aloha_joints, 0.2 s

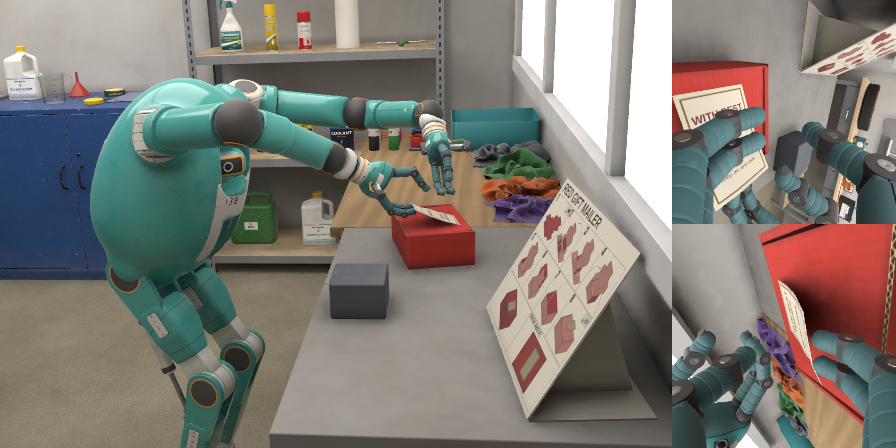R joints 115 61 -102 114 20 -37 -71, 617 -34 944, 73 47 -50, -56 -2 -83, 45, tips 0 -31 145, 12 30 146, -12 31 146. L joints 91 46 -53 72 -76 47 -34, 684 1 973, 34 -76 -55, 20 -51 83, 29, tips 0 23 145, 12 -23 146, -12 -23 146. Torso joints 419. Base. Camera 1007 -1810 1463, -30 90 -30, 95 30 -4
[1.590, 0.803, -0.930, 1.261, -1.335, 0.825, -0.594, 0.23, 0.000, 0.023, 0.145, 0.012, -0.023, 0.146, -0.012, -0.023, 0.146, 2.002, 1.065, -1.773, 1.986, 0.357, -0.652, -1.236, 0.36, 0.000, -0.031, 0.145, 0.012, 0.030, 0.146, -0.012, 0.031, 0.146, 0.419, 0.000, 0.000, 0.000]

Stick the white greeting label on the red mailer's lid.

[1.604, 0.726, -0.948, 1.183, -1.357, 0.802, -0.611, 0.23, 0.000, 0.024, 0.145, 0.012, -0.022, 0.147, -0.012, -0.022, 0.147, 2.004, 1.052, -1.791, 1.981, 0.382, -0.651, -1.248, 0.36, 0.000, -0.031, 0.145, 0.012, 0.030, 0.146, -0.012, 0.031, 0.146, 0.419, 0.000, 0.000, 0.000]
